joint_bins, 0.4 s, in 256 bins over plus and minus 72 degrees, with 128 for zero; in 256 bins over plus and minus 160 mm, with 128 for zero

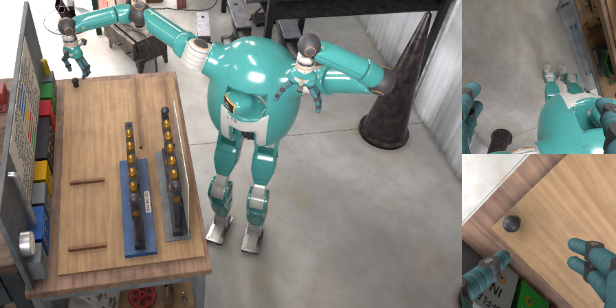R joints 112 141 -116 70 -81 87 52, 66 -773 982, -2 1 -100, 21 98 0, 66, tips 0 -42 145, 12 41 147, -12 41 146. L joints 132 80 -64 112 -42 113 -15, 276 208 1276, 0 0 -100, 0 -100 0, 126, tips 0 75 145, 12 -74 147, -12 -74 147. Torso joints 474. Base. Camera 1637 293 2446, -66 -15 -73, -28 96 6

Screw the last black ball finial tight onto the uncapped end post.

137 124 110 105 133 120 107 133 128 128 128 128 128 128 128 128 128 128 128 128 128 128 128 128 255 128 128 128 128 128 128 128 128 128 128 128 128 128
